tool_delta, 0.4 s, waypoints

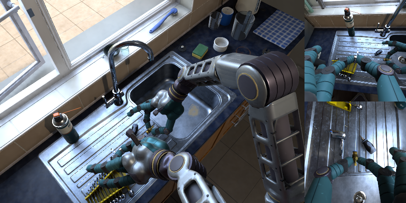R -14 1098 536, -46 85 -25, -70 -17 70, 11, tips 0 -21 231, 37 125 232, 0 18 233, -37 124 232. L -119 859 321, -57 70 42, 65 8 76, 0, tips 0 15 231, 37 -124 232, 0 -10 233, -37 -124 232. Camera 1301, -1 85 53, 100 1 0

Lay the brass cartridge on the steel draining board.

R491497517499500500489t500516493m500474488r500500500 L500500500500500500500t500485494m500527486r500500500
